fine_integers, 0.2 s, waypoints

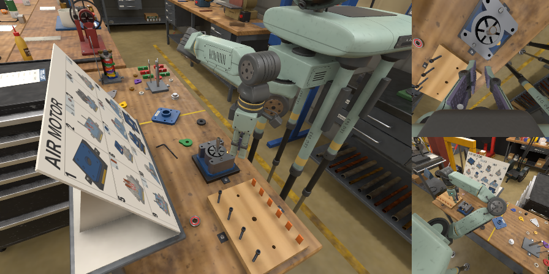R 489 156 106, 0 -1 -100, -78 -63 1, 18. Base. Camera 812 504 524, -39 -66 -64, -89 46 7
48886,15631,10585,28285,-13513,45,1762,0,0,0

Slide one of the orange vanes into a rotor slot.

47284,19065,8294,24760,-19342,-56,1764,-18,-37,-2
